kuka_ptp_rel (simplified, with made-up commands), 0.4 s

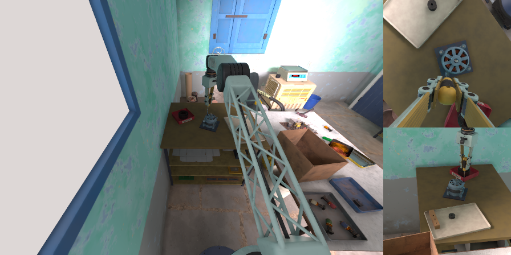R joints -4 69 33 0 77 -41, 1120 73 218, 0 0 -100, -70 71 0, 29. Torso joints 199. Base. Camera 64 211 837, 75 1 -66, 1 -100 0

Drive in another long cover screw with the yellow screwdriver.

PTP_REL {A1 -0.02, A2 -0.13, A3 0.29, A4 0.00, A5 -0.18, A6 8.77}
GRIP(0.0)
